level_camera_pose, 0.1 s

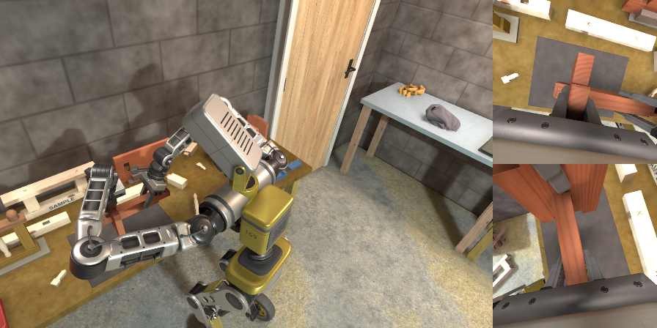R -324 923 847, -38 87 -30, -63 0 77, 32. L -423 880 774, -15 97 21, 78 -2 63, 22. Base. Camera 1084, 5 63 77, 100 -8 0
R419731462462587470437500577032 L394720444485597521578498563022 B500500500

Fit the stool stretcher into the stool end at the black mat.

R419731462462587469437500578050 L394720443487597523578496563000
